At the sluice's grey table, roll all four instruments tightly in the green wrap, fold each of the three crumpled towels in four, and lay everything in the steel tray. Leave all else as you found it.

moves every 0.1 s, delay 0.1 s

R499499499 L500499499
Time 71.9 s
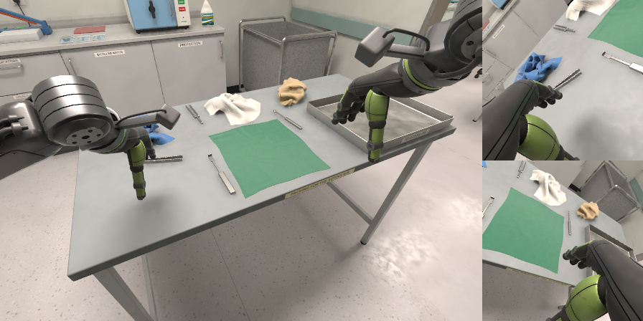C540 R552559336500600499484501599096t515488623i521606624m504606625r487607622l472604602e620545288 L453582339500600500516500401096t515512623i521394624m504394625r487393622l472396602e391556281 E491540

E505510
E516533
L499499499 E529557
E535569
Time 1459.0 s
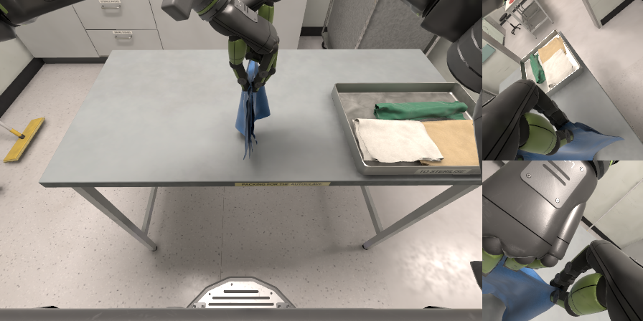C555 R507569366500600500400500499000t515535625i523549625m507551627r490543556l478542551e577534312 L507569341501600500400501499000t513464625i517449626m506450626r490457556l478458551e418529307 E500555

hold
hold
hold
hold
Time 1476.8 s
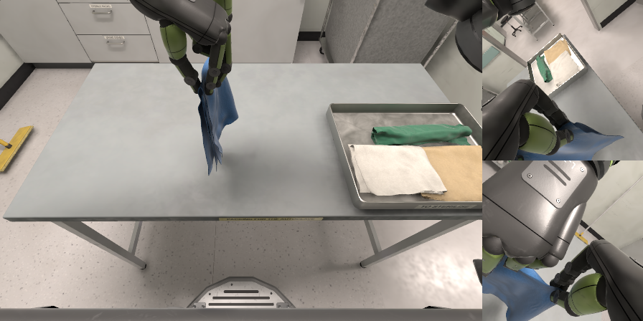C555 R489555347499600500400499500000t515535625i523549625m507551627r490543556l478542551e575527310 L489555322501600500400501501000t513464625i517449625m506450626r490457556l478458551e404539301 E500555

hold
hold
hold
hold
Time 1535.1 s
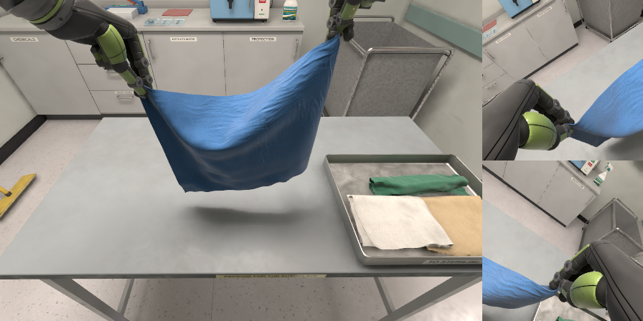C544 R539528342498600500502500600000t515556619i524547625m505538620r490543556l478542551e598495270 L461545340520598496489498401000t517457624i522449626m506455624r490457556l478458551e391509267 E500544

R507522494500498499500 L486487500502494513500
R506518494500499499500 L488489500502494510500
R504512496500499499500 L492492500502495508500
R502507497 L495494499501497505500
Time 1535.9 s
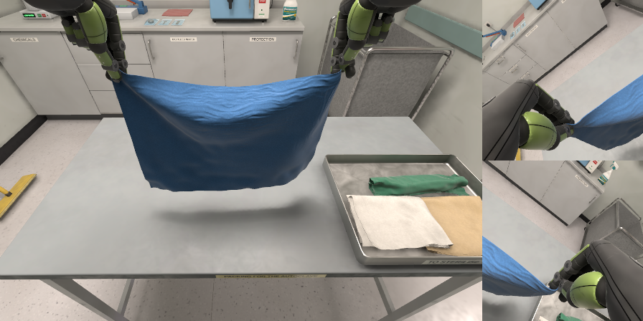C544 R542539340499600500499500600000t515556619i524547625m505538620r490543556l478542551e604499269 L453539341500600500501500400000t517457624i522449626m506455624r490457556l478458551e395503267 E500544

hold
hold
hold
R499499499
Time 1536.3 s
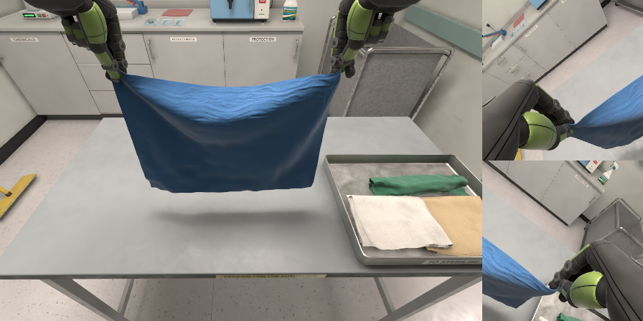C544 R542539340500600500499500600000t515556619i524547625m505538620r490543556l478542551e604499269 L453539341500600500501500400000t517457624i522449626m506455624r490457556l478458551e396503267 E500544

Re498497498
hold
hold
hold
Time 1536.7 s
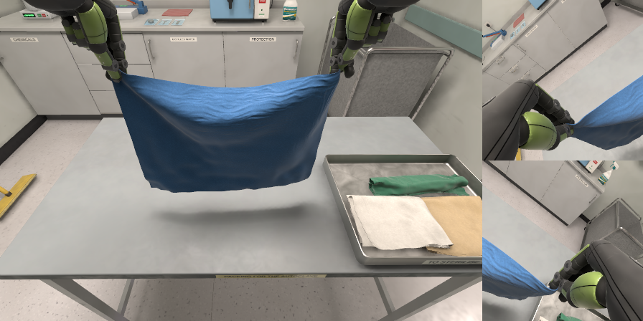C544 R542539340500600500499500600000t515556619i524547625m505538620r490543556l478542551e604499268 L453539341500600500501500400000t517457624i522449626m506455624r490457556l478458551e396503267 E500544

hold
hold
hold
hold
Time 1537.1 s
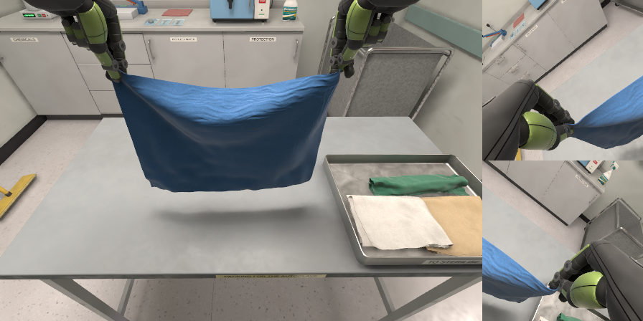C544 R542539340500600500499500600000t515556619i524547625m505538620r490543556l478542551e603499268 L453539341500600500501500400000t517457624i522449626m506455624r490457556l478458551e396503267 E500544

hold
hold
hold
hold
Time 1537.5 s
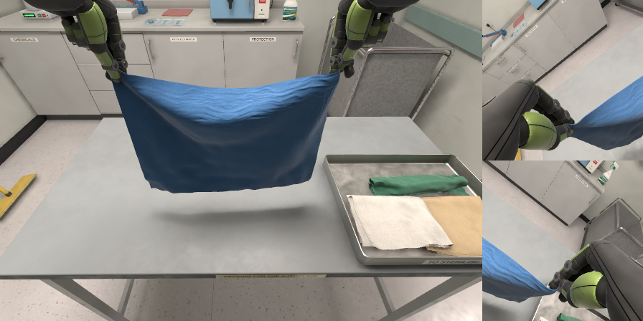C544 R542539340500600500499500600000t515556619i524547625m505538620r490543556l478542551e603499268 L453539341500600500501500400000t517457624i522449626m506455624r490457556l478458551e396503267 E500544

hold
hold
B494502500
B481508501
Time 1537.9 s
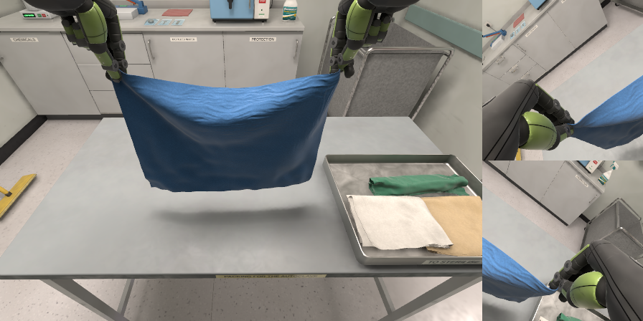C544 R542539340500600500499500600000t515556619i524547625m505538620r490543556l478542551e604499268 L453539341500600500501500400000t517457624i522449626m506455624r490457556l478458551e396503267 E500544

B467514502
B459517502
B458517502
B465514502
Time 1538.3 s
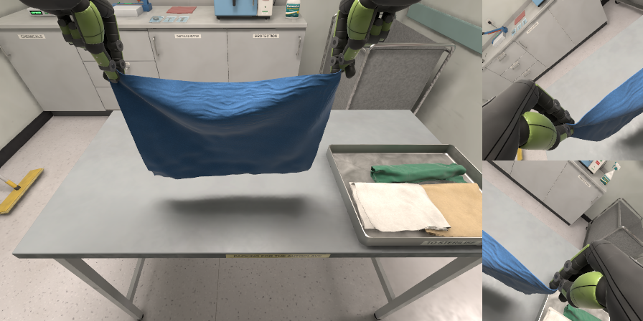C544 R542539339499600500499500600000t515556619i524547625m505538620r490543556l478542551e605498269 L453539339500600500501500400000t517457624i522449626m506455624r490457556l478458551e396503268 E500544

B480509501
hold
hold
hold
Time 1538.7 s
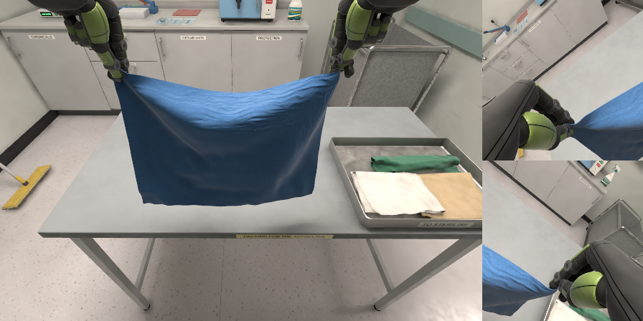C544 R542539341500600500499500600000t515556619i524547625m505538620r490543556l478542551e604499270 L454539342500600501501501400000t517457624i522449626m506455624r490457556l478458551e397503269 E500544

hold
hold
hold
hold
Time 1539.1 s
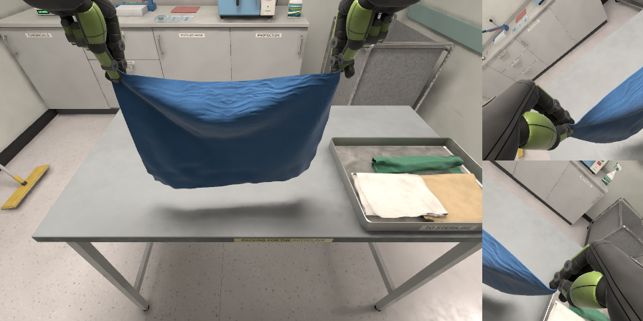C544 R542539340500600500499500600000t515556619i524547625m505538620r490543556l478542551e604499268 L453539340500600500501500400000t517457624i522449626m506455624r490457556l478458551e395503266 E500544

hold
hold
hold
E500507
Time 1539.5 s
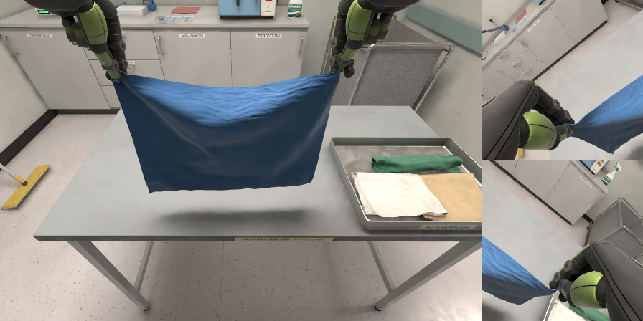C544 R542539340500600499499501600000t515556619i524547625m505538620r490543556l478542551e603499268 L453539341500600500501500400000t517457624i522449626m506455624r490457556l478458551e395503266 E500544

E500524
E500541
E500545
hold
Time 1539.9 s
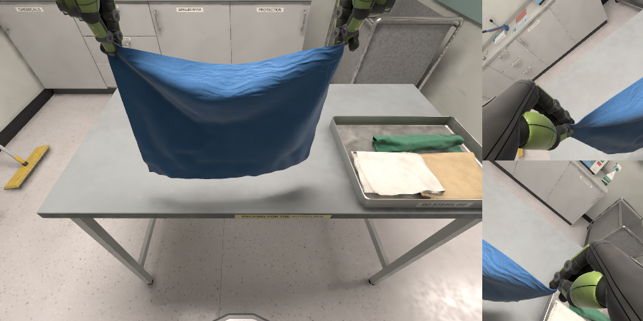C550 R542537341500600500499500600000t515556619i524547625m505538620r490543556l478542551e604497270 L453537342500600500501500400000t517457624i522449626m506455624r490457556l478458551e396501268 E500550

hold
hold
hold
hold
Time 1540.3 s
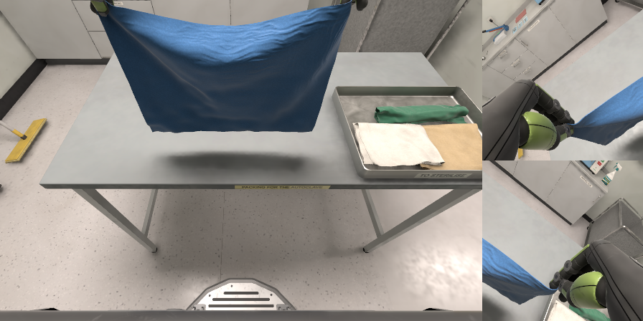C555 R542536343500600500499500600000t515556619i524547625m505538620r490543556l478542551e604495271 L453536343500600500501500400000t517457624i522449626m506455624r490457556l478458551e396500269 E500555

hold
hold
hold
hold
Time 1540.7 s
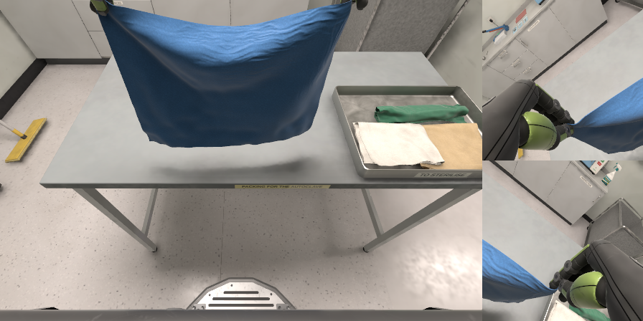C555 R542536343500600500499500600000t515556619i524547625m505538620r490543556l478542551e604495271 L453536343500600500501500400000t517457624i522449626m506455624r490457556l478458551e396500269 E500555

hold
hold
hold
hold
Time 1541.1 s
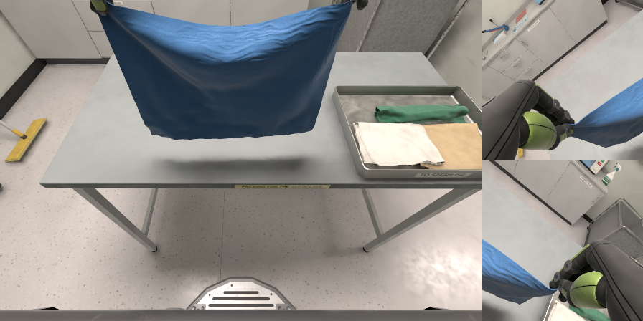C555 R542536343500600500499500600000t515556619i524547625m505538620r490543556l478542551e604495271 L453536343500600500501500400000t517457624i522449626m506455624r490457556l478458551e396500269 E500555

hold
hold
hold
hold
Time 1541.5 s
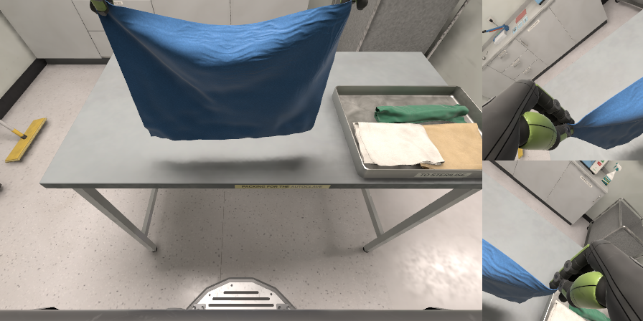C555 R542536343500600500499500600000t515556619i524547625m505538620r490543556l478542551e604495271 L453536343500600500501500400000t517457624i522449626m506455624r490457556l478458551e396500269 E500555

hold
hold
hold
hold
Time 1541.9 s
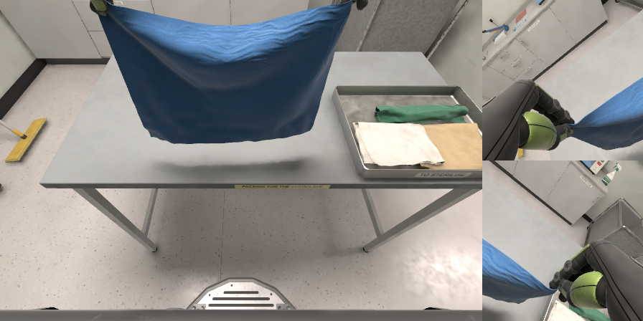C555 R542536343500600500499500600000t515556619i524547625m505538620r490543556l478542551e604495271 L453536343500600500501500400000t517457624i522449626m506455624r490457556l478458551e396500269 E500555

hold
hold
hold
hold
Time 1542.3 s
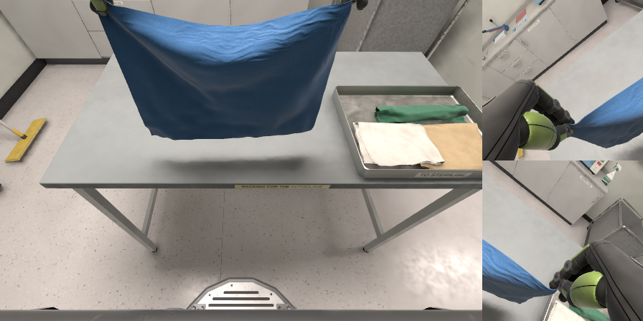C555 R542536343500600500499500600000t515556619i524547625m505538620r490543556l478542551e604495271 L453536343500600500501500400000t517457624i522449626m506455624r490457556l478458551e396500269 E500555

hold
hold
hold
hold
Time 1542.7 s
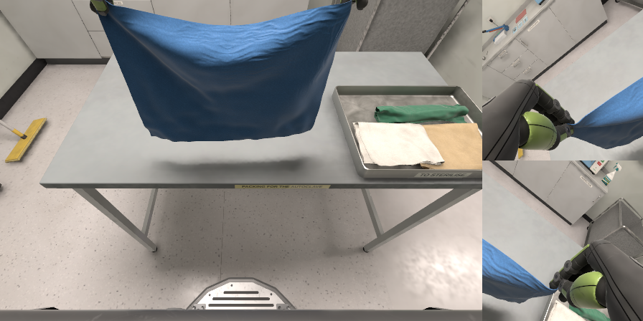C555 R542536343500600500499500600000t515556619i524547625m505538620r490543556l478542551e604495271 L453536343500600500501500400000t517457624i522449626m506455624r490457556l478458551e396500269 E500555

hold
hold
hold
hold
hold
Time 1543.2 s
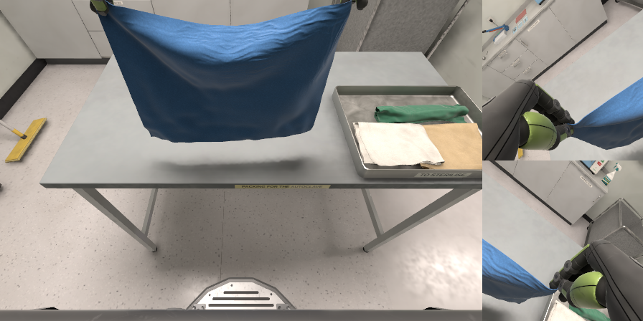C555 R542536343500600500499500600000t515556619i524547625m505538620r490543556l478542551e604495271 L453536343500600500501500400000t517457624i522449626m506455624r490457556l478458551e396500269 E500555

hold
hold
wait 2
R501500496 L501500496
R502502492e507506500 L501502492
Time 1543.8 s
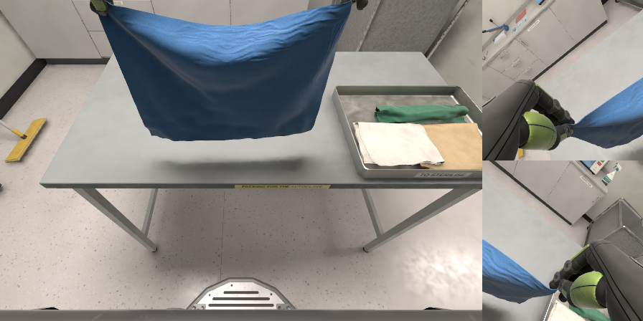C555 R542536343500600500499500600000t515556619i524547625m505538620r490543556l478542551e604495271 L453536343500600500501500400000t517457624i522449626m506455624r490457556l478458551e396500269 E500555

R504504486e512510499 L502504486e494506498
R506507481e514509495 L504506481e491509499
R508509476 L505509477
R508510473e517511490 L505511474
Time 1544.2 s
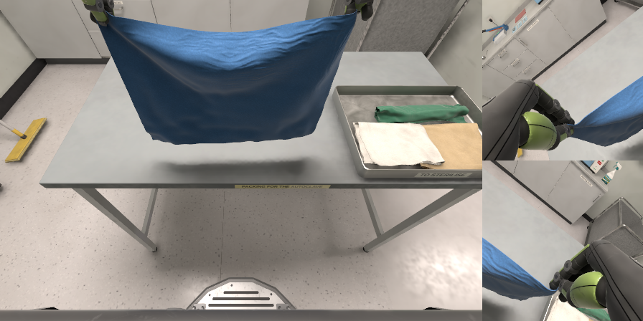C555 R543538337499600500499500600000t515556619i524547625m505538620r490543556l478542551e608498269 L454538338500600500501500400000t517457624i522449626m506455624r490457556l478458551e393502268 E500555

R508511472e518515492 L505511473500501500500
R507513472501501499500e516514491 L505512473e491508495
R506515474e513511490 L504514474e490512499
R504516475 L502517476
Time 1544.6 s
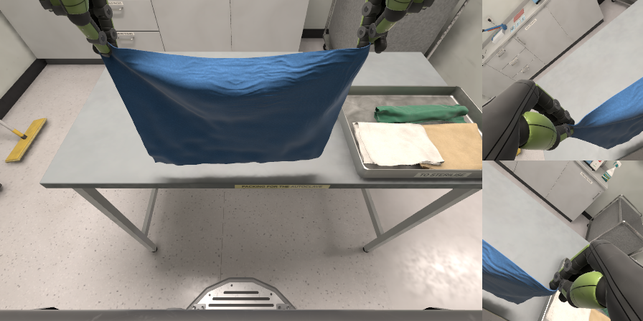C555 R547543326500600501500499600000t515556619i524547625m505538620r490543556l478542551e615504265 L456543327500600501500501400000t517457624i522449626m506455624r490457556l478458551e389505265 E500555

R502519478e511513497 L500519478
R501521480e510515501 L500521480
R500524484e507511501 L500523484
R500525489 L500525489
